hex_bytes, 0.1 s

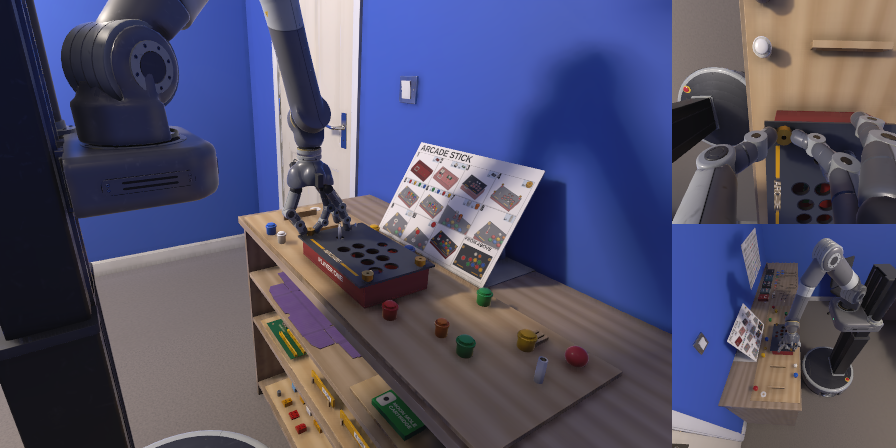R -65 382 965, -1 100 0, 89 1 47, 16, tips 0 -21 175, 30 96 176, 0 19 177, -30 95 176. Base. Camera 477, 0 36 93, 100 -1 0

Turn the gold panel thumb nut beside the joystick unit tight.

8008017F68067FF814EC980079981A80080080080088E8278008127FE800800800
